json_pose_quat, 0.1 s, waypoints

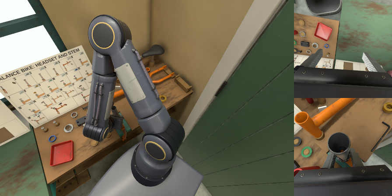R 332 -208 859, 28 -55 -79, -89 -46 0, 39. L 471 210 1081, 1 0 -100, 23 97 0, 110. Base. Camera 17 -55 1512, 34 -43 -83, -78 -62 0
{"right": {"position": [0.332, -0.208, 0.859], "rotation": [0.169, 0.807, -0.491, 0.279], "gripper": 0.039}, "left": {"position": [0.471, 0.210, 1.081], "rotation": [0.003, 0.114, 0.993, 0.000], "gripper": 0.110}, "base": [0.000, 0.000, 0.000]}

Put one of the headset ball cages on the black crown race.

{"right": {"position": [0.331, -0.207, 0.829], "rotation": [0.166, 0.809, -0.489, 0.281], "gripper": 0.029}, "left": {"position": [0.472, 0.210, 1.081], "rotation": [0.001, 0.115, 0.993, -0.001]}}
